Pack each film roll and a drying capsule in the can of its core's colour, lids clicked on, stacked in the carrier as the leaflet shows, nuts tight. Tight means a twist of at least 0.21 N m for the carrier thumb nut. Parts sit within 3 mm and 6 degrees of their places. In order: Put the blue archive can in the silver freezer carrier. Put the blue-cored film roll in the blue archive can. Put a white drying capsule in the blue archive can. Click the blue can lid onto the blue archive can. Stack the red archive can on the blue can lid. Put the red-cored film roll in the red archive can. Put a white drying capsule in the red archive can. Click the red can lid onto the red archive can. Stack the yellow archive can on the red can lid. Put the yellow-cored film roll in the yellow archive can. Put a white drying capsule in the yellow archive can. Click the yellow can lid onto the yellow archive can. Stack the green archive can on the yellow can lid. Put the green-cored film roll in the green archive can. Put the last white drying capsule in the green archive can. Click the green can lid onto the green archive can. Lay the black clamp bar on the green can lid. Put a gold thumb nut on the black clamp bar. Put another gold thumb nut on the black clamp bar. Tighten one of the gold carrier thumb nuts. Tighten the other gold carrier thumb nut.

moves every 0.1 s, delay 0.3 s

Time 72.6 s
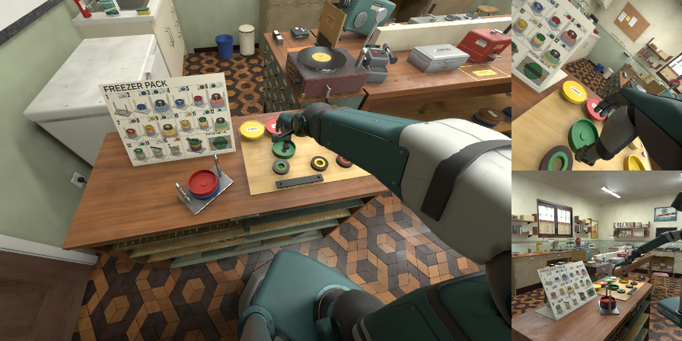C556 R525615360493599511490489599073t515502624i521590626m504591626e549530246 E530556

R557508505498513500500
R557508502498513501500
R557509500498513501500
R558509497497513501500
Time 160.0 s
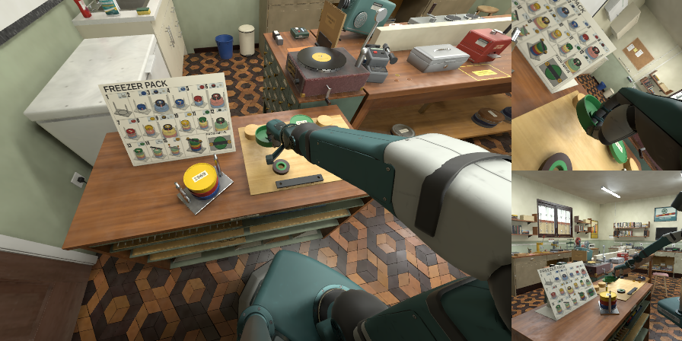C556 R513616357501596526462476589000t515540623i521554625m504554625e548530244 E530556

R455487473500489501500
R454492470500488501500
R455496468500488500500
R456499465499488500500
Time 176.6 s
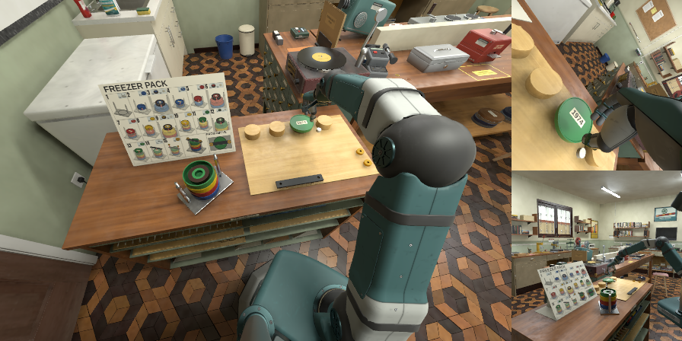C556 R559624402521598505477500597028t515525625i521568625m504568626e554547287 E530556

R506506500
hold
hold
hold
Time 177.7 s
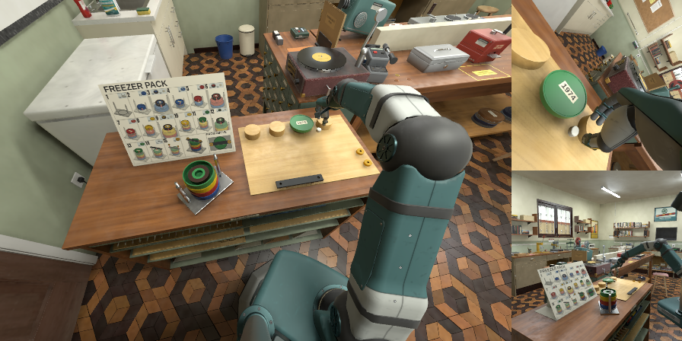C556 R572631404524597505482499598029t515525625i521568625m504568626e558550290 E530556

R501498515513509508500t500493499
R501498515513508508500
R501498515514508508500
R501500515514508509500
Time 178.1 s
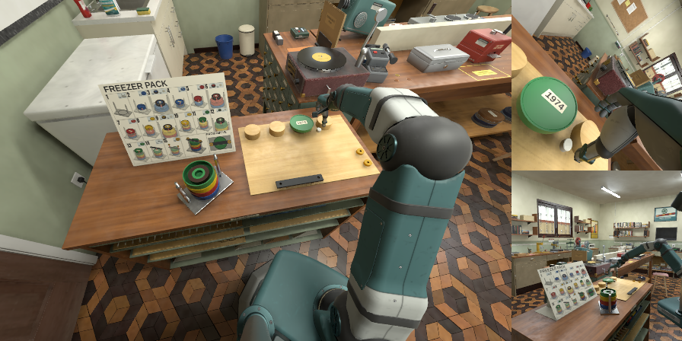C556 R572630409517597518494483598077t515501625i521593626m504592625e558550291 E530556

R501506512511506507500
R501513509508504505500
R500518505505502503500
R500520501
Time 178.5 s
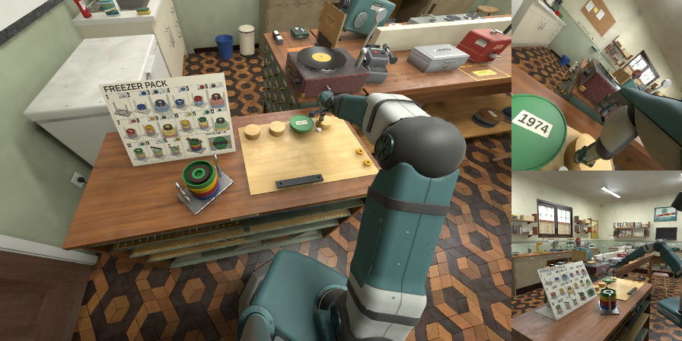C556 R572630417508593535509464593079t515500624i521594626m504594625e559552292 E530556

R500518500
R500513500
R500507500
hold
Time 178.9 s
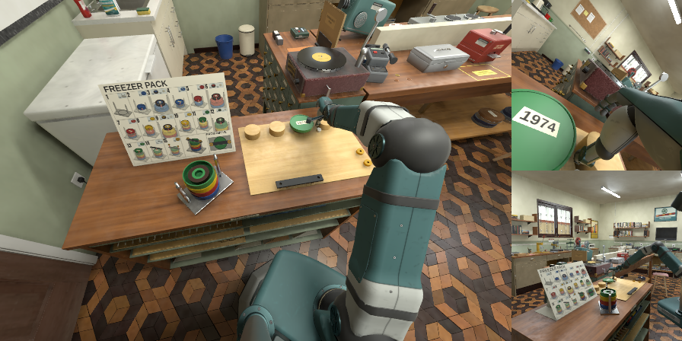C556 R572638419505591540513459590079t515500624i521594626m504594625e559555296 E530556

hold
R502501496
R504501493500501500500
R505500492t499498500
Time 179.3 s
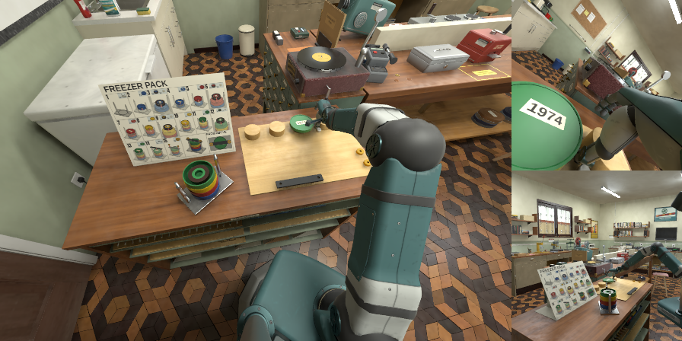C556 R572640419505591540512459590079t515500624i521594626m504594625e559557297 E530556

R504500492
R504500492500501500500
R504501491t499497500
R504501492
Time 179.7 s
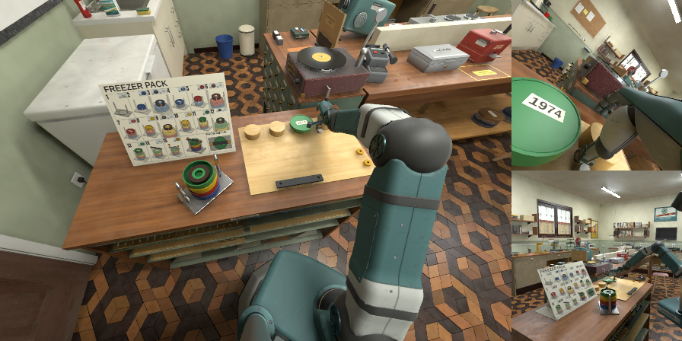C556 R574640416506591540513459590078t516501624i521594626m504594625e560555296 E530556

R503501492t498497500
R504501492500501500500t498496499
R504501491t498495499
R504501492
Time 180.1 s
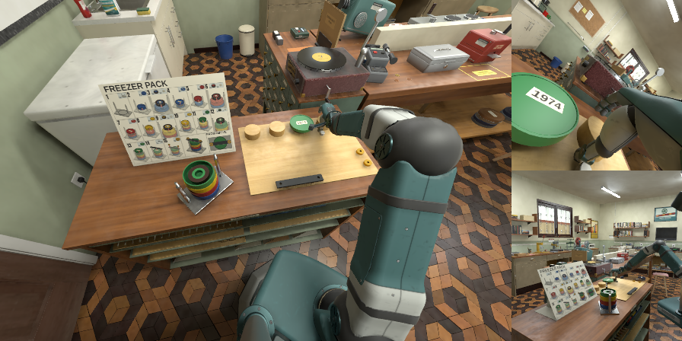C556 R575640412506591540515459590078t516501625i521594626m504594625e560553294 E530556

R504501492
R504501492500501500500t498495499
R504501492
R502499495
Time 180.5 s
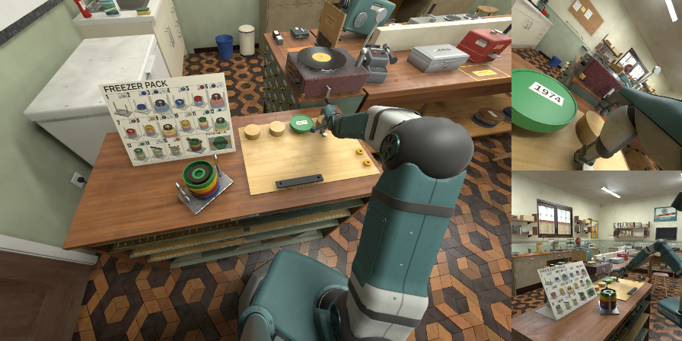C556 R577640409507591540516459590078t515501625i521594626m504594625e561552292 E530556

R501497498
R500488500
R500479500t501502500
R499476496496500500500
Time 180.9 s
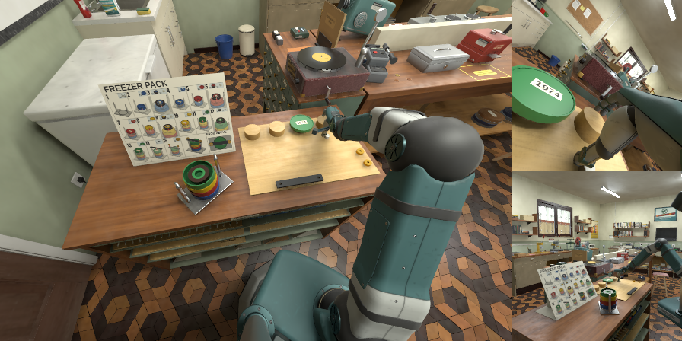C556 R578640406507591540517459590082t514497624i521594626m504594625e561550290 E530556

R500478491492500501500t501503501
R500487486487501502500
R500497482483501503500
R500501482482501503500
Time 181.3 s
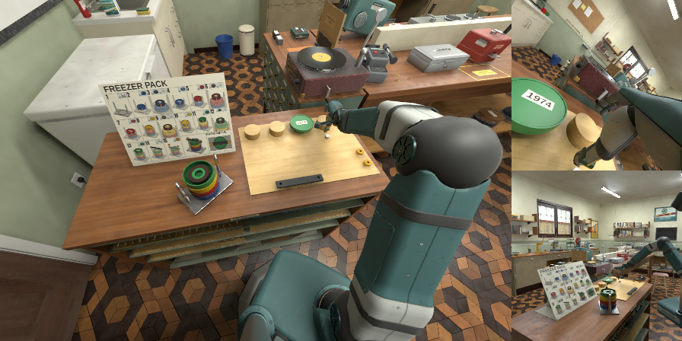C556 R578632405507593536516463591081t515498624i521594626m504594625e560547286 E530556

R500501482483501503500
R500501485486500503500
R500501489489500502500
hold
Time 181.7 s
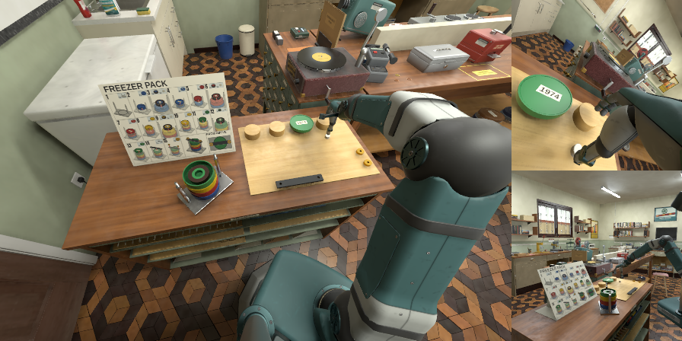C556 R577630396502599513519487597080t515499625i521594626m504594625e560544282 E530556

hold
R500500500
hold
hold
